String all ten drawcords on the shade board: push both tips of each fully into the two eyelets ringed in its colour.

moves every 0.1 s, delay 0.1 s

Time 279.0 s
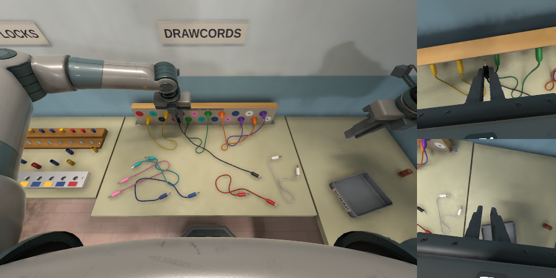C557 R621619330500598521600500500020e667550245 L468647370500598521600500500012e390561328 E500556

L500499502
L500499506
L500499509500499500500
L500499511
L500499513
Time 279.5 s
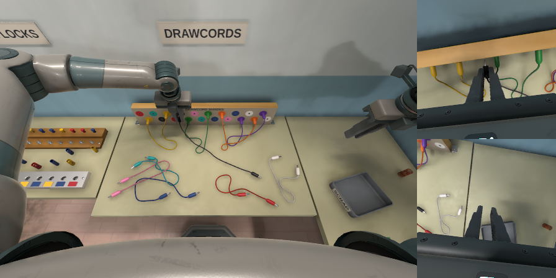C557 R621619330500598521600500500020e667550245 L469647372500598521600500501012e391561328 E500556

L499499517
L499499519
L499499521
L499499519
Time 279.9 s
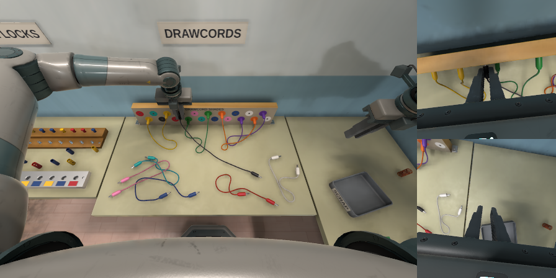C556 R621619331500598521600500500020e667550246 L469647375500598518600500501012e393561330 E500556

hold
L499500516
hold
hold
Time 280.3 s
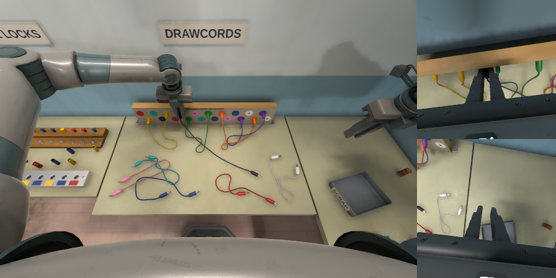C556 R621619331500598521600500500020e667550247 L469647377499599517600501501012e394561332 E500556

L499499508
L499499502
L499499499
L499499497
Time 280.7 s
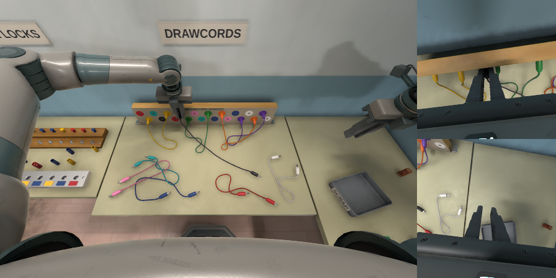C557 R621619331500598521600500500020e667550246 L469647376499598519600501501012e393561330 E500556

hold
hold
hold
hold
